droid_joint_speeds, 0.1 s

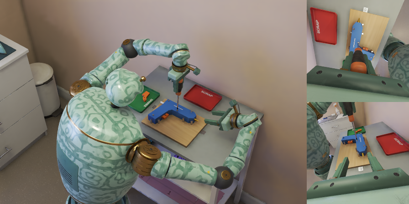R joints 84 45 -53 80 -80 105 -105, 568 -163 119, -25 88 -41, 96 27 -1, 56. L joints 125 12 -77 85 -126 137 129, 518 18 203, -1 0 -100, -97 -23 1, 29. Torso joints 149. Base. Camera -445 -1040 1514, 43 56 -70, 79 -61 0

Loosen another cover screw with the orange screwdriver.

[-0.01, -0.01, -0.01, -0.02, 0.00, 0.00, -0.02, 0.49, 0.05, 0.03, -0.10, 0.03, 0.19, -0.22, -2.02, 1.00, 0.004, 0.000, 0.000, 0.00]
